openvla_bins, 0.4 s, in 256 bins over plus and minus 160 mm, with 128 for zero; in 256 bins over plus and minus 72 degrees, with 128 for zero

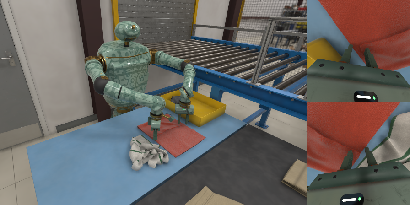R 10 189 993, -3 89 46, -7 46 -89, 37. L 187 127 1121, -3 88 47, -100 -5 4, 37. Base. Camera 655, 3 -89 -46

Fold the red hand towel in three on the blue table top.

128 128 128 128 128 128 85 119 127 122 128 130 131 77 128 128 128
